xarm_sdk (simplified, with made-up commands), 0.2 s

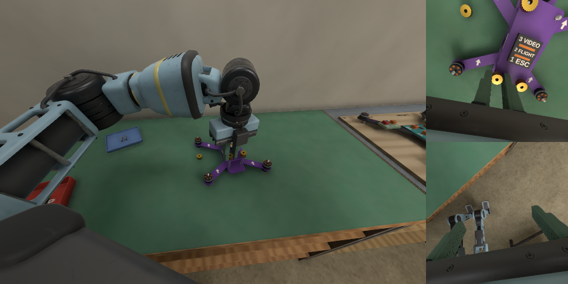R 366 -339 205, 0 0 -100, 0 -100 0, 110. L 492 69 75, -1 -1 -100, 65 -76 0, 17. Base. Head 19 44. Camera 216 27 387, 68 24 -69, 33 -95 0
right.set_servo_cartesian([365.5, -339.1, 205.3, -180.0, 0.0, 0.0])
right.set_gripper_position(850)
left.set_servo_cartesian([492.3, 68.7, 74.9, -180.0, 0.5, 40.7])
left.set_gripper_position(132)
base.move(0.0, 0.0, 0.0)
head.move(19.0, 43.6)

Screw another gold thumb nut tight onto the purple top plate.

right.set_servo_cartesian([365.5, -339.0, 205.4, -180.0, 0.0, 0.0])
left.set_servo_cartesian([492.3, 68.6, 75.9, -180.0, 0.5, 11.2])
left.set_gripper_position(97)
base.move(-0.1, 0.0, 0.0)
